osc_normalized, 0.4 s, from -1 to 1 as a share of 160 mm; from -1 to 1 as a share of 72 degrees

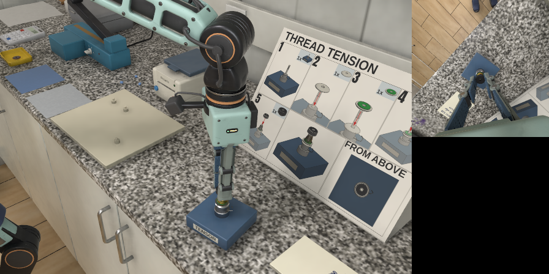R 665 -212 106, 0 1 -100, -5 100 1, 23. Base. Camera 551 -778 621, 12 81 -58, 99 -15 0

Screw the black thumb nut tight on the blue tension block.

[0.000, -0.005, 0.000, -0.008, 0.001, 0.040, 0.49, 0.000, 0.000, 0.000]
